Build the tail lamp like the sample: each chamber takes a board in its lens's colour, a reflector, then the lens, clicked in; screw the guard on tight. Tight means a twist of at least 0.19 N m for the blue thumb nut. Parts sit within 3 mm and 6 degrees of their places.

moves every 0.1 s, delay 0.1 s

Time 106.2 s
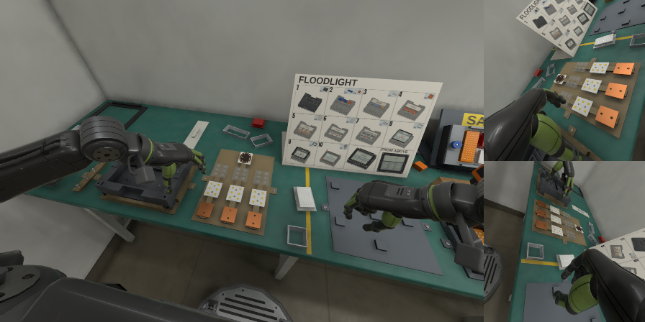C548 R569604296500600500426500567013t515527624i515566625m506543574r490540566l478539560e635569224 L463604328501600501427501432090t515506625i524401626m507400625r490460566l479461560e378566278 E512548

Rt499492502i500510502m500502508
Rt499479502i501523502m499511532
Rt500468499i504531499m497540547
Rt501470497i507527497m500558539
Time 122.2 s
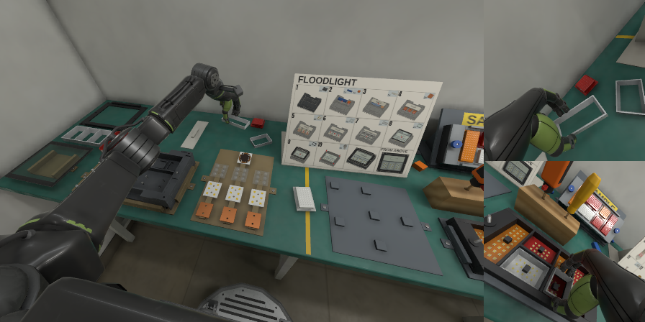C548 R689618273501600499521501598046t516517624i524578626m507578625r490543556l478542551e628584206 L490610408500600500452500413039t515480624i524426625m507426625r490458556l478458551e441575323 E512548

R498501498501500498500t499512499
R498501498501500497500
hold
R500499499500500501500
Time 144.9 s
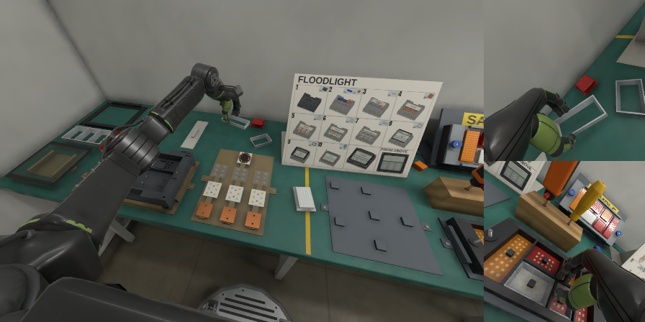C548 R684618278500600500524500597014t515532625i524561625m506562625r490540566l478539560e626587207 L490610408500600500452500413039t515480624i524426625m506425625r490457556l478458551e441576323 E512548

R500485498
R501483498
R501486498501500499500
R500490499
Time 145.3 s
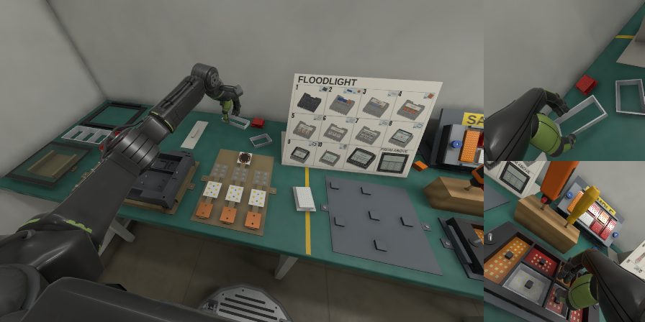C548 R685614278500600500524500597014t515532625i524561625m506562625r490540566l478539560e627586207 L490610408500600500452500413039t515480624i524426625m506425625r490457556l478458551e441576323 E512548

R499496499500499500500
hold
hold
R488495503500496500500t500494500i500505500m500505500
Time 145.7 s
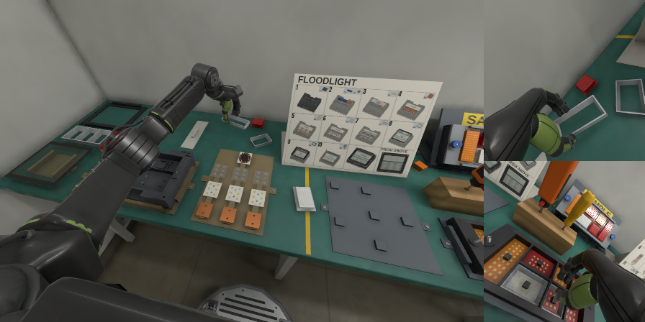C548 R685612278500600501523499597014t515532625i524561625m506562625r490540566l478539560e628585207 L490610408500600500452500413039t515480624i524426625m506425625r490457556l478458551e441576323 E512548

R476492508500491500500t500482500i500517500m500517500
R464494512500487500500t500472499i500528500m500523500
R454497516500483500500t500477500m500523500
R450498518500482500500
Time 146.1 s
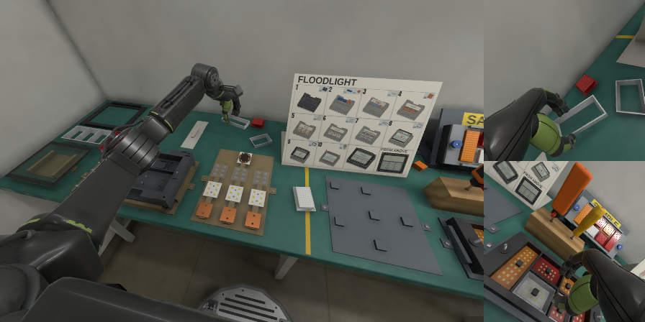C548 R676610281500600500512500599047t515516625i524578626m506577626r490540566l478539560e627586207 L490610408500600500452500413039t515480624i524426625m506425625r490457556l478458551e440576323 E512548

R449498518500482500500
R449498518500481500500e500501501
R449498518500481500500
R450498518501482500500
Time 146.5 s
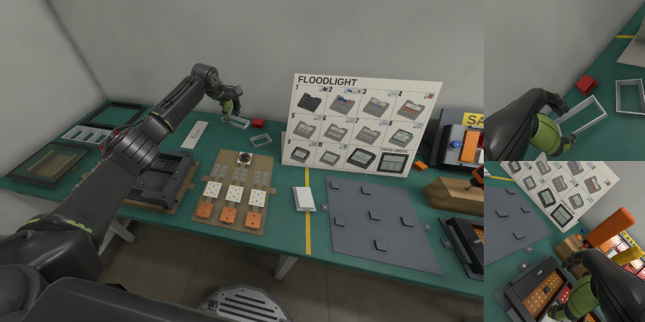C548 R655610289500600500484500599073t515503625i524590625m506591625r490540566l478539560e626589206 L490610408500600500452500412039t515480624i524426625m506425625r490457556l478458551e441575323 E512548

R449497519501481501500
R450498519500481501500
R450498519500482500500
R450498518501482500500
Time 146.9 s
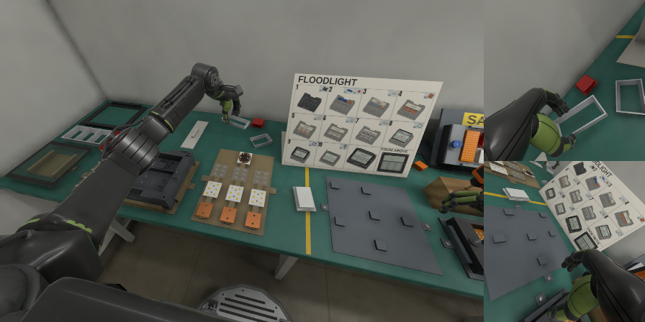C548 R633610297500600500457500590073t515503625i524590625m506591625r490540566l478539560e627588210 L490609408500600500452500413039t515480624i524426625m506425625r490457556l478458551e441575323 E512548

R450498518501482500500
R450498519501482500500
R450498519501482501500
R449498519500481501500
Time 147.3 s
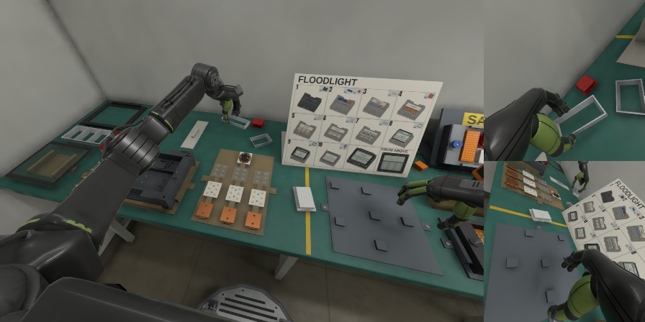C548 R612610305501600500434501575073t515503625i524590625m506591625r490540566l478539560e629585219 L490609408500600500452500413039t515480624i524426625m506425625r490457556l478458551e441575323 E512548

R449498519500481500500
R449498519501482500500
R449499518501482500500
R449499518501482500500
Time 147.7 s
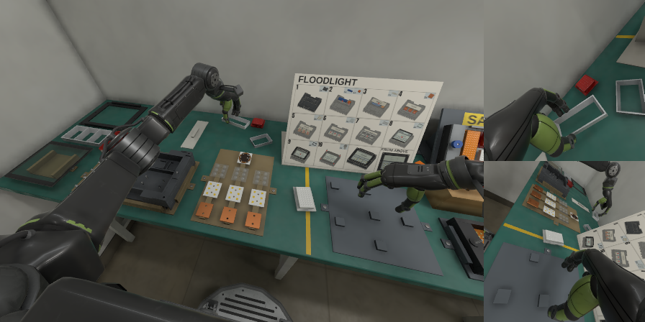C548 R590610313500600500416500554073t515503625i524590625m506591625r490540566l478539560e626591237 L490610408500600500452500412039t515480624i524426625m506425625r490457556l478458551e441575323 E512548

R450498518500482500500
R450498518500482500500
R450499518500482500500
R451503518500482501500
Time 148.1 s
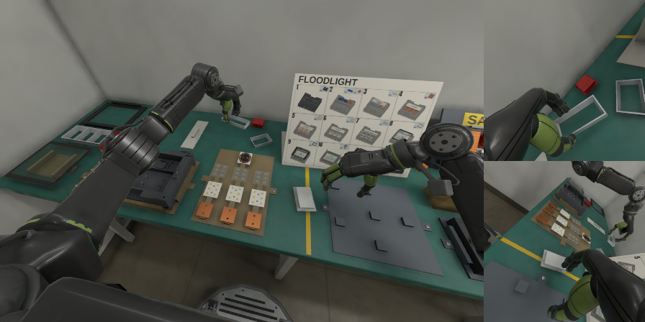C549 R569610321501600499404501529073t515503625i524590625m506591625r490540566l478539560e616595257 L490609407500600500452500413039t515480624i524426625m506425625r490457556l478458551e441575322 E512548

R456507515501483500500
R470513510501488500500
R486517504501493500500
R497512500
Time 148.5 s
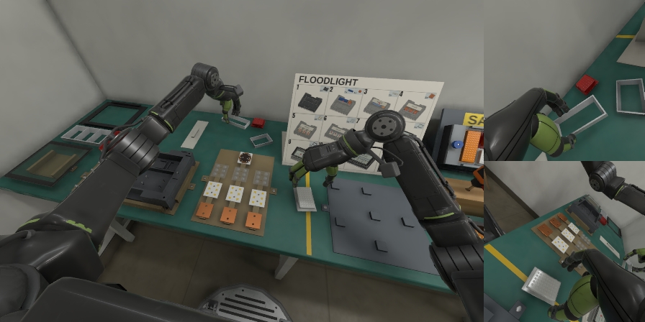C549 R551613328501600500400501506073t515503625i524590625m506591625r490540566l478539560e605596271 L490610407500600500452500413039t515480624i524426625m506425625r490457556l478458551e441575322 E512548

hold
R500499499500500501500
hold
hold
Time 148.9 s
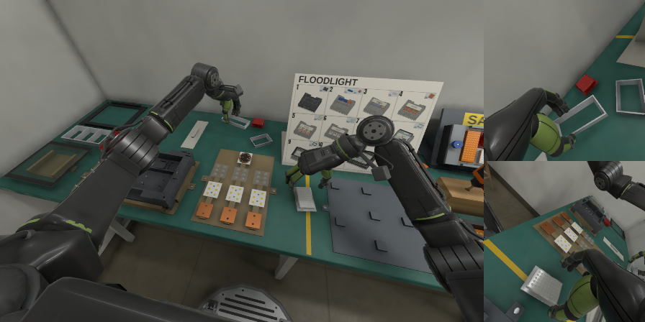C549 R550617328500600500400500503073t515503625i524590625m506591625r490540566l478539560e604598271 L490609407500600500452500413039t515480624i524426625m506425625r490457556l478458551e441576322 E512548

hold
Lt501490499i499506499m500506498
R501499499
R502499499
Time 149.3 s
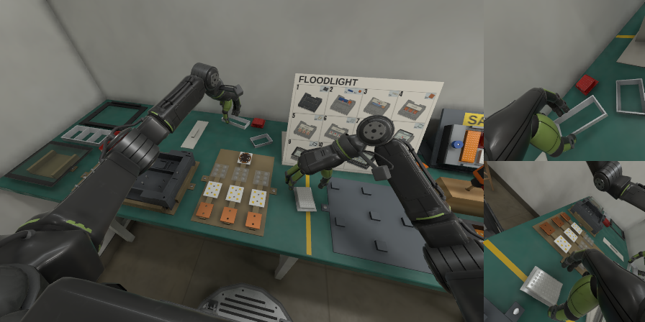C549 R550617328500600500400500503073t515503625i524590625m506591625r490540566l478539560e604598271 L490609407500600500452500413039t515480624i524426625m506426625r490457556l478458551e441576322 E512548

hold
hold
hold
R499505495t500503500i500494500m500495500
R499511492
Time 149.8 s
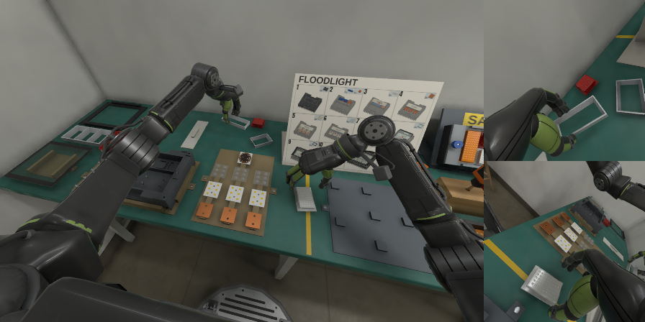C549 R550617328500600500400500503073t515503625i524590625m506591625r490540566l478539560e604598271 L490609407500600500452500413039t515480624i523426625m506426625r490457556l478458551e441575322 E512548

R499513491m500495500
R499512491t500503500m500497500
R499511493
R499510495t500503500
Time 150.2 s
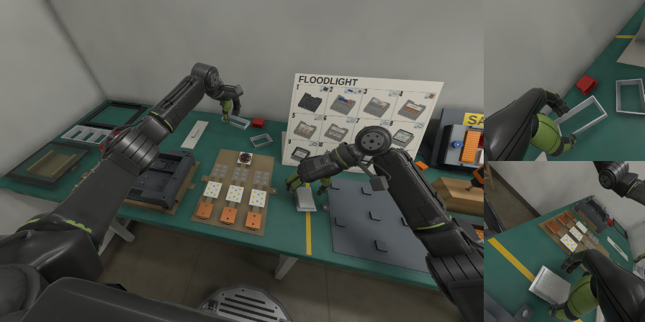C549 R550622325500600500400500503064t515506625i524585625m506585625r490540566l478539560e605600267 L490609407500600500452500413039t515480624i523426625m506426625r490457556l478458551e441576322 E512548

R500505497t500501500i500498500m500498500
Rt500507500i500495500m500495499r500500498l501500498
Rt500502500i500498501m500498500r500500499l501500500
Ri500502500m500502500
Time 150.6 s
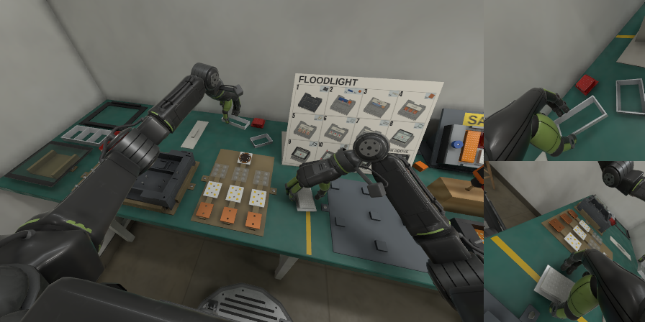C549 R550625324500600500400500503058t515509625i524582625m506582625r490540566l479539559e605602265 L490609407500600500452500413039t515480624i523426625m506426625r490457556l478458551e441575322 E512548

Rt500504499i500494500m500495500r500500501l500500501 L499498497
R499499500500500499500t500511500i500489500m500488500 L496498486500501500500
Rt500511500i500488500m500488500 L491497474500503500500
Rt500503500i500499500m500499500 L486496461500504500500
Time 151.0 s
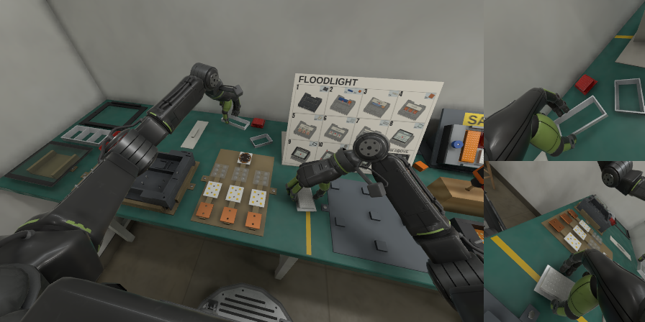C549 R549625324500600500400500503046t515515624i524576626m506577625r490540566l479539560e605602265 L489609405500600500451500413039t515480624i523426625m506426625r490457556l478458551e438577322 E512548

Rt500506499i500500499m500499499r500500498l500500498 L483495451500505500500
Rt501511498i499498499m500497498r500500497l501500497 L482496446499506499500
R500498499i499496499m500495498r500500497 L482495446499506499500
R500491499t501511498i499493499m500492498r500500497l501501497 L482495446499506500500
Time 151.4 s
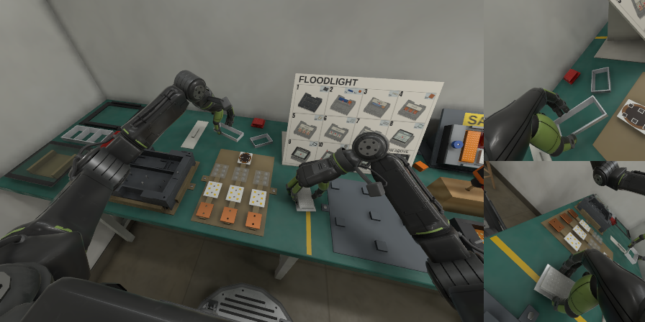C549 R550625324501600500400501503042t515519624i524574625m506576626r490540564l479539558e605602266 L483608386500600501445501417039t515480624i523426625m506426625r490457556l478458551e421584314 E512548

R501482499m500491498r500500497 L482495446499506500500e460500475
R501470501501502500500r500500497l500500498 L482496447499506500500
R502461504501504500500i500495499r500500497l500500498 L482495447499506500500
R505457510500508500500 L482495446499506500500
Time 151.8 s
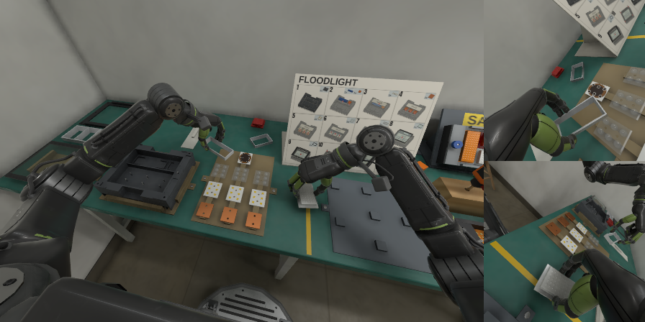C548 R550618325501600500400501504041t515518624i523573625m506575625r490540561l479540555e606599268 L476606364500600501438501422039t515480624i523426625m506426625r490457556l478458551e403585303 E512548

R507457517500511500500r500501497l500501498 L483495447499506500500t500488498m500504499
R510458523500512500500 L483496447499506500500
R512461527500513500500 L483496448499506500500
R513463528500513500500r499501499l500501499 L485496455499505500500
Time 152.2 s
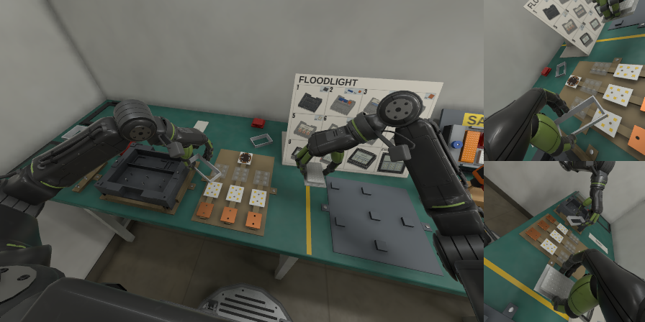C548 R553600332501600500402501519041t515518624i524573625m507575625r490541558l479541553e606590275 L468605341500600501431501427039t514480624i523426625m506426625r490457556l478458551e388580289 E512548

R513464529500513500500 L489496465499504500500
R513464530501513500500 L495497480
R513466528501512500500r500501499l500501499 L499498493499501499500
R511471524500510500500
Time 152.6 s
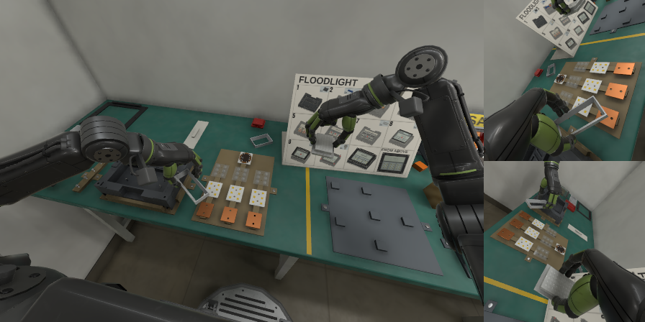C548 R558584345501600500407501538041t515518624i524573625m507575625r490541557l478541552e604578284 L464604327499600501427500431039t514480624i523426625m506426625r490457556l478458551e379570278 E512548

R508477517500508500500
R504486508
hold
R501499499
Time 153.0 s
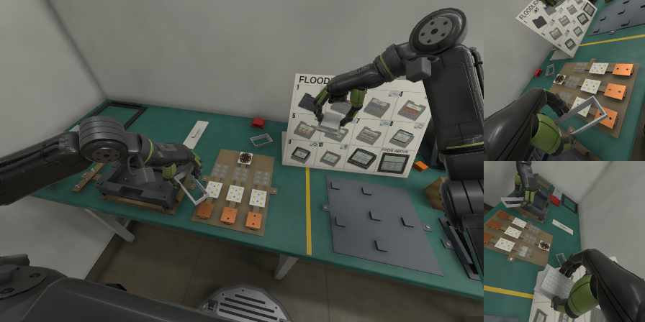C548 R562575353500600499412501548041t515518624i524573625m507575625r490542556l478542551e601570288 L464604326500600500427500432039t514480624i523426625m506426625r490457556l478458551e378569277 E512548

R501500499501501500500
hold
hold
hold
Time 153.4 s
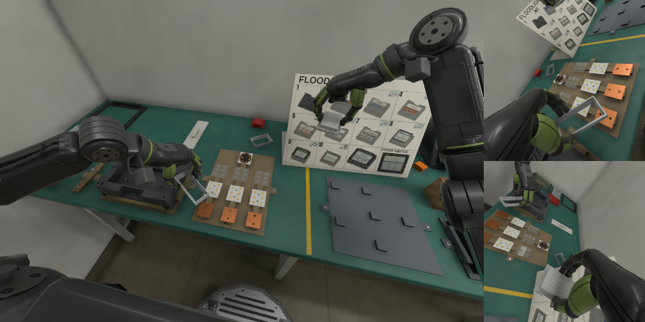C548 R562575353500600500413500549041t515518624i524573625m507575625r490542556l478542551e602570288 L464604326500600500427500432039t514480624i523426625m506426625r490457556l478458551e378569277 E512548

hold
hold
L501499499
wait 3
Lt502489498m500505499 B501498494
B502495484
B504491472
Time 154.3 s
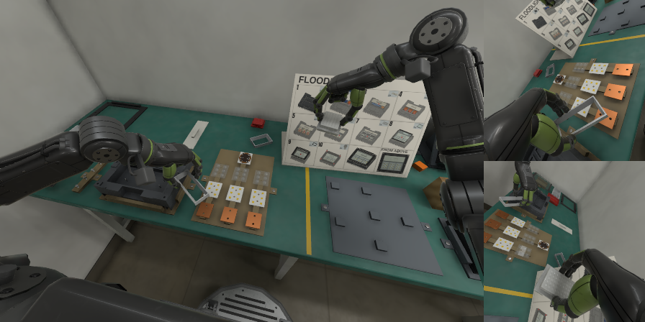C548 R562575353501600500413500549041t515518624i524573625m507575625r490542556l478542551e602570288 L464604326501600500427500432039t514480624i523426625m506426625r490457556l478458551e379569278 E512548

L503499499 B505487461
B506484451
B507481442
B508479435
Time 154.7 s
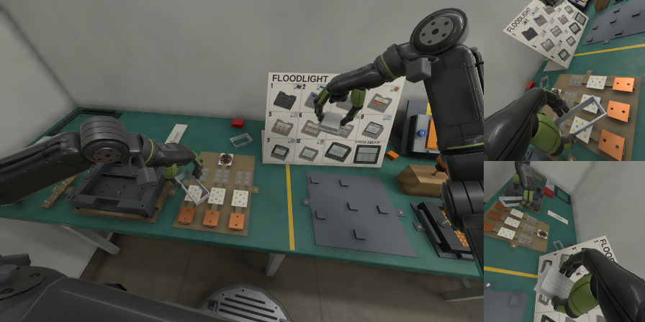C548 R562575353501600500413500549041t515518624i524573625m507575625r490542556l478542551e602570288 L464604326500600500427500432039t515480624i523426625m506426625r490457556l478458551e379570278 E512548

B508477429
B508476425
B509475422
B509474421
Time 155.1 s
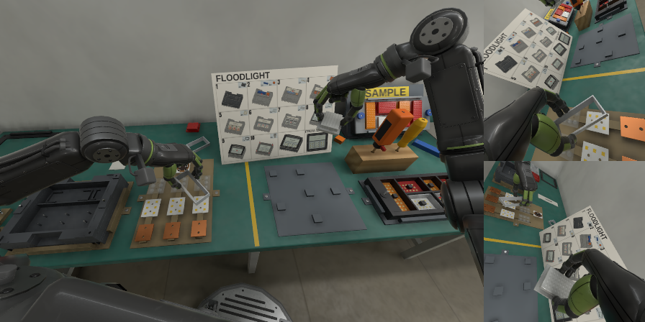C549 R562575353501600500413500549041t515518624i524573625m507575625r490542556l478542551e602570288 L464604326500600500427500432039t515480624i523426625m506426625r490457556l478458551e379570277 E512548

B509474422
B509476426
B508478430
B507480438
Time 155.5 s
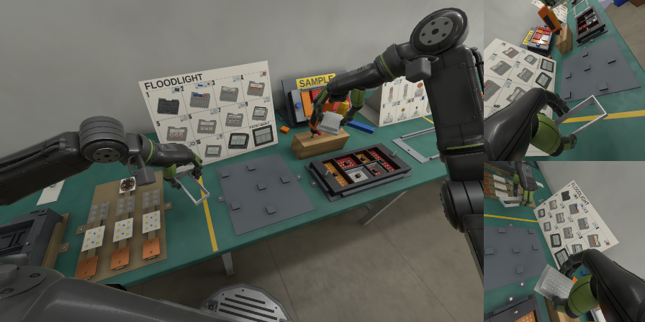C549 R562575353500600500413500549041t515518624i524573625m507575625r490542556l478542551e601570288 L464604326500600500427500432039t515480624i523426625m506426625r490457556l478458551e378569277 E512548

R499498498 B507482444
B506485454
B505488464
B503492476
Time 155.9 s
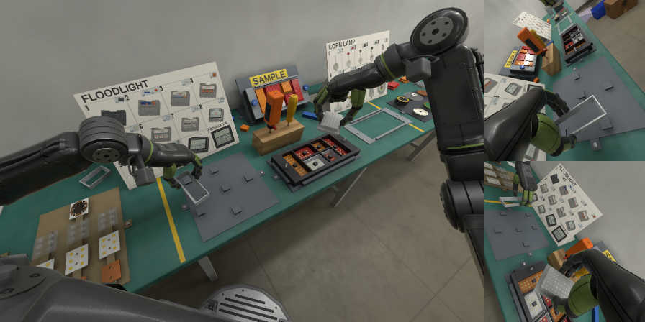C548 R562575353500600500413500549041t515518624i524573625m507575625r490542556l478542551e601570288 L464604326500600500427500432039t515480624i523426625m506426625r490457556l478458551e378569277 E512548

B501496487
hold
hold
Lt500489498
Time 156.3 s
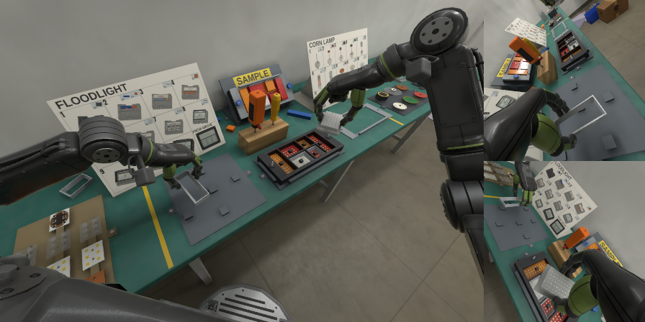C548 R562575353500600500413500549041t515518624i524573625m507575625r490542556l478542551e601570288 L464604326500600500427500432039t515480624i523426625m506426625r490457556l478458551e378569278 E512548

hold
hold
hold
hold
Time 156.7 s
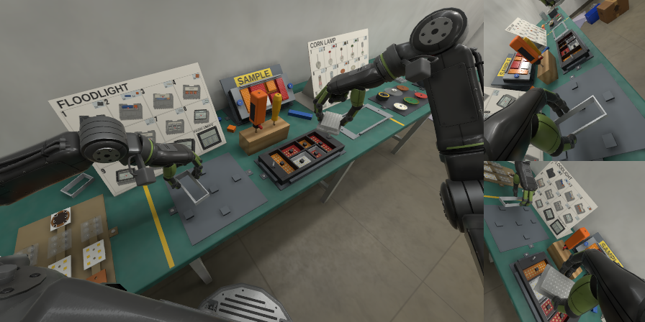C548 R562575353500600500413500549041t515518624i524573625m507575625r490542556l478542551e602570288 L464604326500600500427500432039t515480624i523426625m506426625r490457556l478458551e378570278 E512548

hold
L512500504500501500500
L524501511500502500500
L536502516499503501500
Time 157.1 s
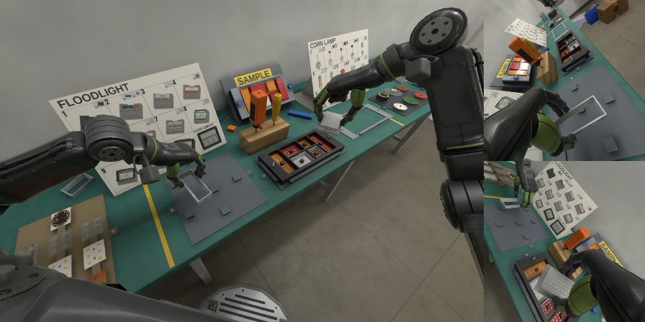C548 R562575354501600500413500549041t515518624i524573625m507575625r490542556l478542551e602570288 L467604328501600500426500432039t515480624i523426625m506426625r490457556l478458551e380572280 E512548

L544502520499503501500
L548502521500504501500
L548502521500504501500
L548502521500503501500
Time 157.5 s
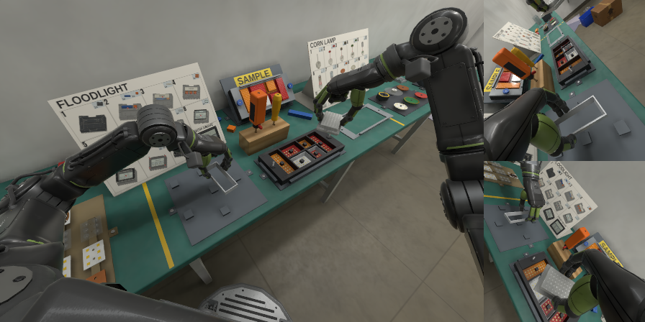C549 R562575353501600500413500549041t515518624i524573625m507575625r490542556l478542551e601570288 L485606337499600498423498436039t515480624i523426625m506426625r490457556l478458551e399587298 E512548

L548502521500503500500
L548502521500504500500
L547502522500504500500
L547502522500504500500
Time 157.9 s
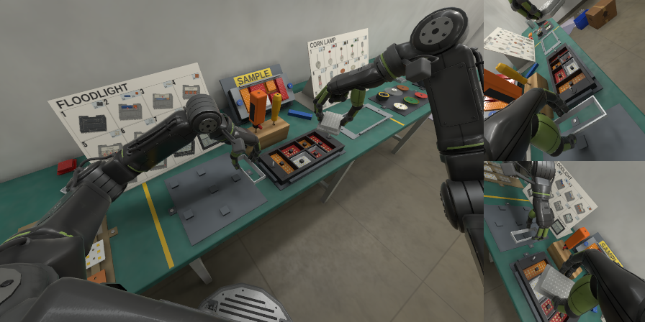C549 R562575353501600500413500549041t515518624i524573625m507575625r490542556l478542551e601570288 L506607347498600497420497441039t515480624i523426625m506426625r490457556l478458551e420590311 E512548

L547503522500503500500
L545504521500503500500
L543505520500503500500
L531508515501502500500
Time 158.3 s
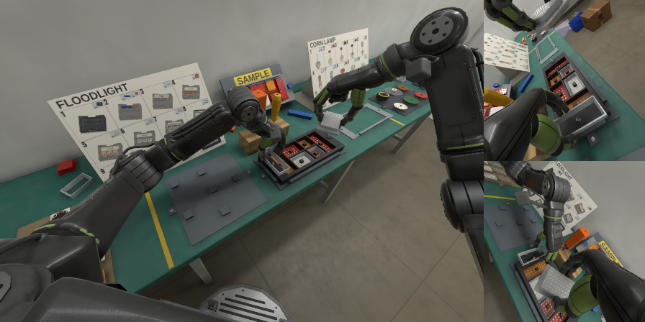C549 R562575353500600500413500549041t515518624i524573625m507575625r490542556l478542551e601570287 L526609356496600495417494445039t515480624i523426625m506426625r490457556l478458551e440588318 E512548

L518510509501502499500
L506507504
hold
hold
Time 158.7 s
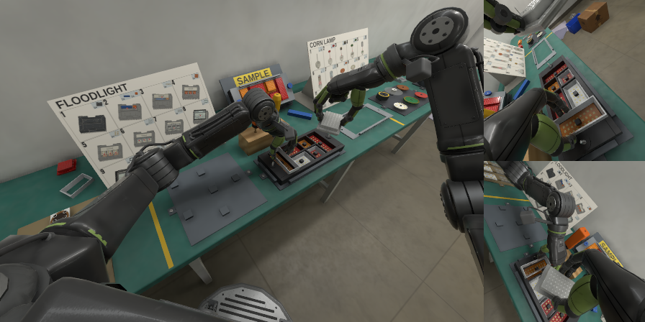C549 R561575353500600500413500549041t515518624i524573625m507575625r490542556l478542551e601570287 L534613360496600496415495447039t515480624i523426625m506426625r490457556l478458551e450587319 E512548

Ri500496500m499491497r500501500
hold
hold
hold
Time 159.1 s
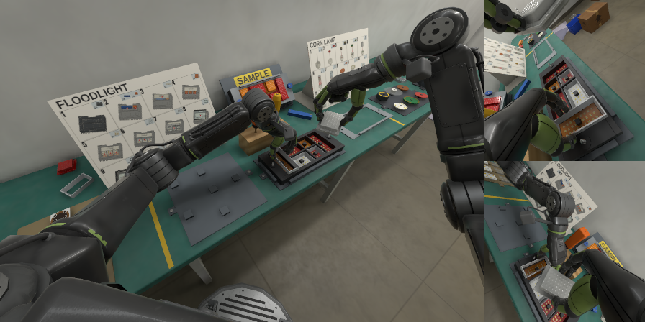C549 R562575353500600500413500549041t515518624i524573626m506575625r490543556l478542551e601570287 L533613360497600496415495447039t515480624i523426625m506426625r490457556l478458551e450587319 E512548

hold
L498499500
hold
hold
hold
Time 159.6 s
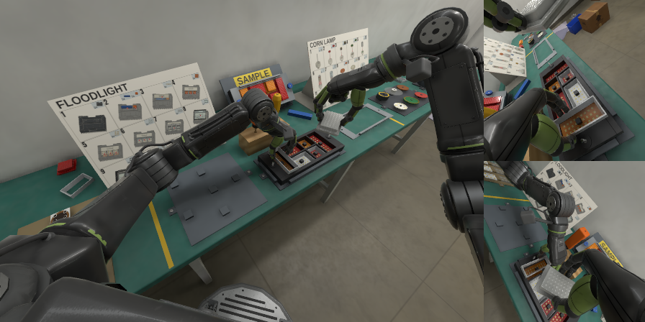C549 R562575353500600500413500549041t515518624i524573626m506575625r490543556l478542551e601570287 L533613360497600496415495447039t515480624i523426625m506426625r490457556l478458551e449587319 E512548

L500499500499499500500
L500501501498498500500
L500503502498498499500
L499503503
L500503503499499500500
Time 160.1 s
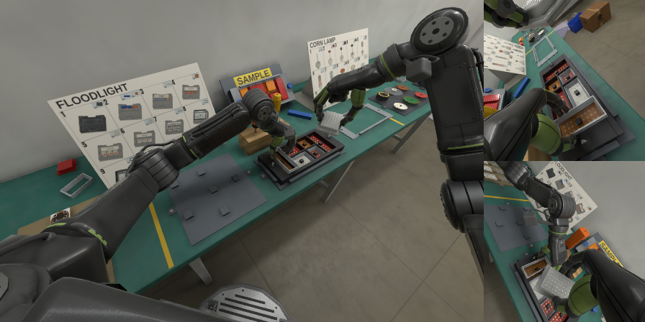C549 R561575353500600500413500549041t515518624i524573626m506575625r490543556l478542551e601570287 L533614361497600494416494445039t515480624i523426625m506426625r490457556l478458551e450587318 E512548

L500503503
L500503503
L500503503
L500503502501500499500
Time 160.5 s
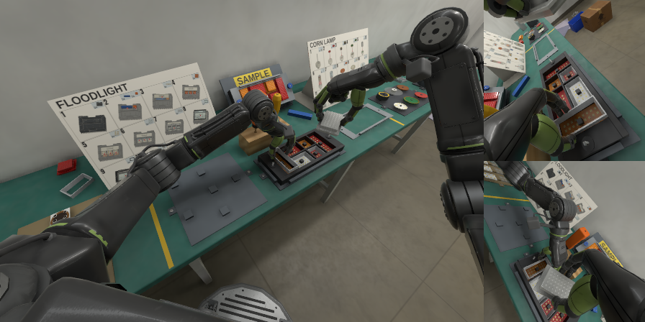C549 R561575353500600500413500549041t515518624i524573626m506575625r490543556l478542551e601570287 L534616363497600493417494445039t515480624i523426625m506426625r490457556l478458551e451587318 E512548

L499502499503500497500
L498501497504500497500
L499500497503500498500t501488498i500504500m500504500
hold
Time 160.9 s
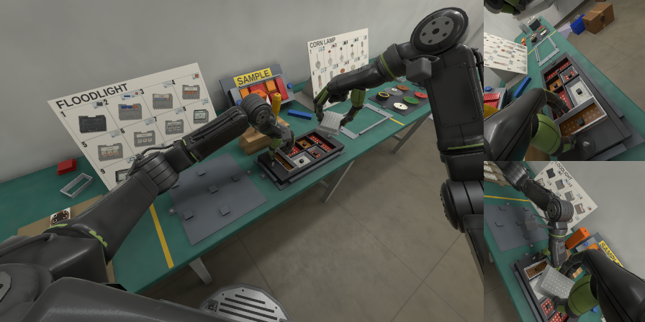C549 R562575353500600500413500549041t515518624i524573626m506575625r490543556l478542551e601570288 L534617363500600496417498445039t514480624i523426625m506426625r490457556l478458551e449589318 E512548

L499500499
hold
Lt501492498i500503499m500503499
Lt500498500i500501500m500501500
Lt500502500i500498500m500498500
